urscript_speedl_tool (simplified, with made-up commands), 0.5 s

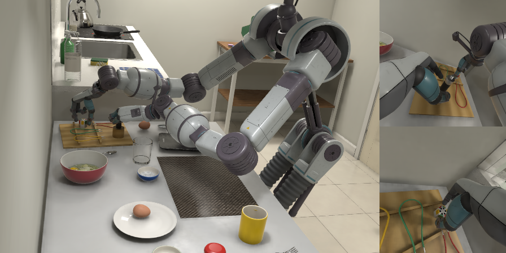R -417 763 1852, 0 100 0, -92 0 40, 31, tips 22 23 153, 22 93 155, 9 54 93. L -235 706 1768, -44 57 69, 85 0 53, 30, tips 22 -23 153, 22 -93 155, 8 -54 93. Base. Camera 808, 4 37 93, 99 -11 0

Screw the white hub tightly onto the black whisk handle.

right: speedl(in_tool([-0.001, 0.000, 0.012, 0.00, 0.00, 0.00]), a=5)
right: rq_move(189)
right: set_thumb([0.000, 0.000, 0.000])
right: set_index([0.000, 0.000, 0.000])
right: set_middle([0.000, 0.000, 0.000])
left: speedl(in_tool([0.000, -0.001, 0.022, 0.00, 0.00, 0.00]), a=5)
left: rq_move(190)
left: set_thumb([0.000, 0.000, 0.000])
left: set_index([0.000, 0.000, 0.000])
left: set_middle([0.000, 0.000, 0.000])
set_base([0.000, 0.000, 0.000])
